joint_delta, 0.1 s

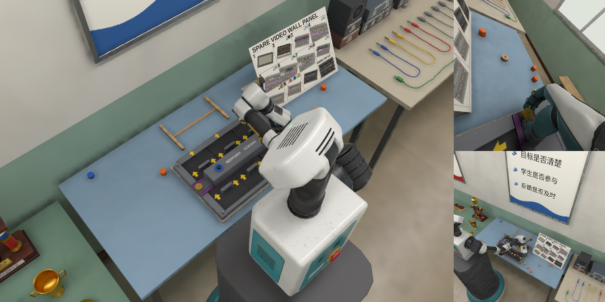R joints 33 14 51 -18 -107 125, 434 -453 53, 0 0 -100, -74 -68 0, 17, tips 12 30 124, 24 63 125, 6 63 125, -10 41 57, -22 41 51. Torso joints 437. Base. Camera -202 369 1367, 43 -37 -82, -66 -75 -1

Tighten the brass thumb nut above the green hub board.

R494500509496503486485t504514496i499494498m500494497r500501499l500501499 B500500500
